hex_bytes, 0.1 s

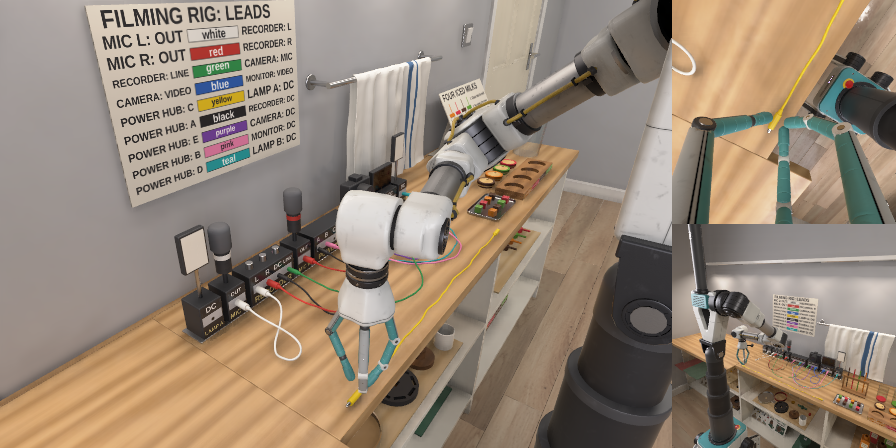R 43 562 529, 0 100 0, 81 0 -59, 13, tips 0 -24 199, 6 3 199, -6 3 199. Base. Camera 600, 0 46 89, 100 0 0

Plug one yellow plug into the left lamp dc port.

7FF800852800800800EE5800800800800800800800800800800800800
